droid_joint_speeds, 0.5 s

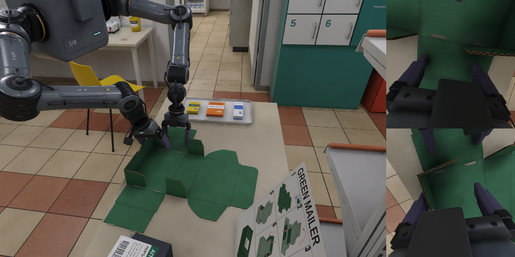R joints 70 41 -99 107 -52 -21 49, 445 -111 60, 17 29 -94, 98 8 20, 94. L joints 82 12 -121 83 -42 -1 79, 473 -4 18, 4 -26 -96, -99 -14 0, 94. Torso joints 490. Base. Camera 963 -779 722, -38 72 -58, 90 44 -3

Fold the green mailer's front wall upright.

[0.01, -0.25, -0.08, -0.44, -0.27, 0.39, 0.05, 0.00, 0.00, 0.00, 0.00, 0.01, 0.00, 0.00, 0.00, 0.00, -0.001, 0.000, 0.000, 0.000]
